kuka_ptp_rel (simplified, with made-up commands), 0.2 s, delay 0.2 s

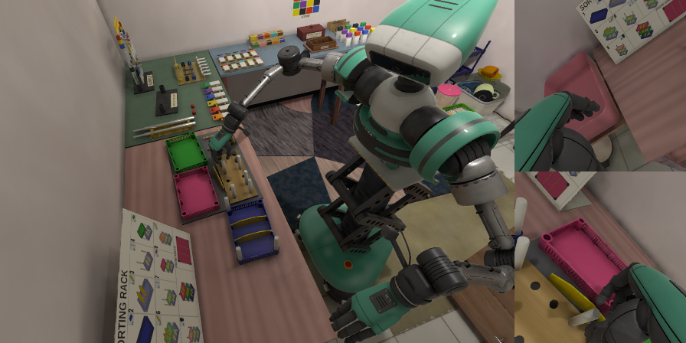R joints 82 66 -89 98 65 -44 29, 572 -289 111, 0 0 -100, 98 22 0, 17, tips 15 24 125, 15 69 126, 6 43 74, -10 40 66, -22 39 60. L joints -5 57 34 123 62 -85 12, 426 418 236, 0 -1 -100, -100 1 0, 96, tips 15 12 123, 21 -106 124, 4 -106 125, -13 -107 122, -28 -104 102. Torso joints 247. Base. Camera 668 486 907, -20 -62 -76, -94 35 -4

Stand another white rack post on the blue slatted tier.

R: PTP_REL {A1 -0.43, A2 -0.24, A3 -0.08, A4 -0.28, A5 -0.40, A6 0.41, A7 0.23}
R: GRIP(4.8)
R: SET_thumb({thumb_x 0.0, thumb_y 3.0, thumb_z 0.1})
R: SET_index({index_x 1.1, index_y -3.8, index_z 0.1})
L: PTP_REL {A1 0.03, A2 0.03, A3 -0.06, A4 -0.06, A5 0.00, A6 0.03, A7 0.00}
